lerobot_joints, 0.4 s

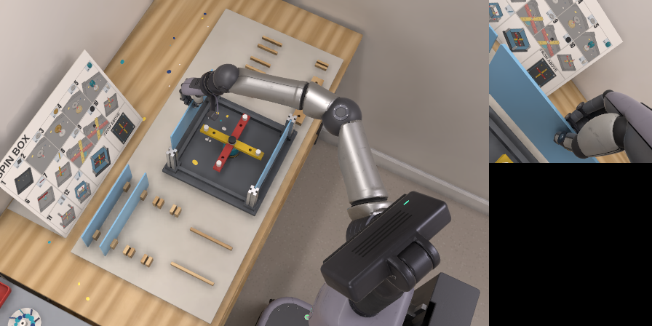R joints 111 55 56 66 -77 -44 6, 627 -362 198, -3 -2 -100, 100 3 -3, 0, tips 14 35 104, 17 46 103, 3 46 106, -9 34 55. Torso joints 803. Base. Camera 229 346 1608, 13 -40 -91, -90 -43 6
{"j1.pos": 110.5, "j2.pos": 54.9, "j3.pos": 55.7, "j4.pos": 65.9, "j5.pos": -76.7, "j6.pos": -44.2, "j7.pos": 5.8, "grip.pos": 0, "thumb_x.pos": 13.5, "thumb_y.pos": 34.7, "thumb_z.pos": 104.0, "index_x.pos": 16.9, "index_y.pos": 46.1, "index_z.pos": 103.0, "middle_x.pos": 2.9, "middle_y.pos": 46.2, "middle_z.pos": 106.1, "ring_x.pos": -8.5, "ring_y.pos": 33.6, "ring_z.pos": 55.5, "t1.pos": 802.7, "forward.pos": 0.0, "left.pos": 0.0, "turn_left.pos": 0.0}

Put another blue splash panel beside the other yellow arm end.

{"j1.pos": 109.2, "j2.pos": 54.8, "j3.pos": 55.4, "j4.pos": 65.7, "j5.pos": -76.5, "j6.pos": -42.6, "j7.pos": 5.7, "grip.pos": 0, "thumb_x.pos": 14.7, "thumb_y.pos": 52.4, "thumb_z.pos": 96.2, "index_x.pos": 16.7, "index_y.pos": 35.6, "index_z.pos": 98.0, "middle_x.pos": 3.4, "middle_y.pos": 41.1, "middle_z.pos": 103.9, "ring_x.pos": -8.6, "ring_y.pos": 33.6, "ring_z.pos": 54.8, "t1.pos": 802.7, "forward.pos": 0.0, "left.pos": 0.0, "turn_left.pos": 0.0}
